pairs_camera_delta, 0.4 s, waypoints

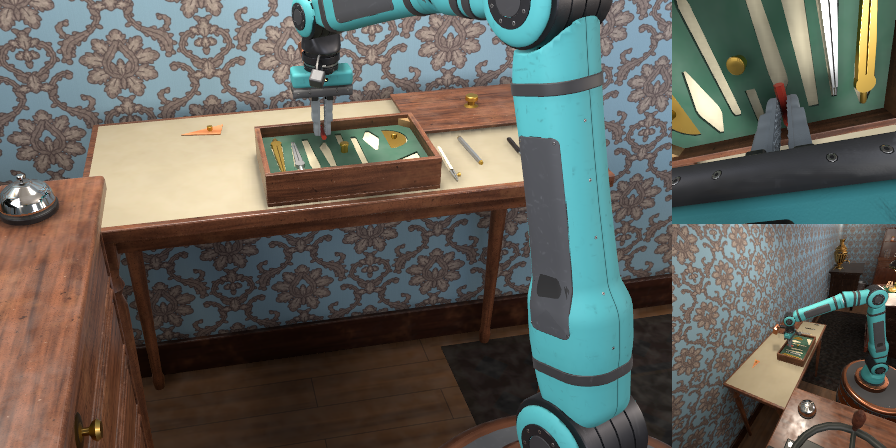R -27 -185 1453, 1 85 53, -99 9 -14, 9. Camera 688, -2 -85 -53

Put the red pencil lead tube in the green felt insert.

position x=+34 y=-2 z=+15 rotation rx=+0.4 ry=-0.5 rz=-0.6 grip=-3
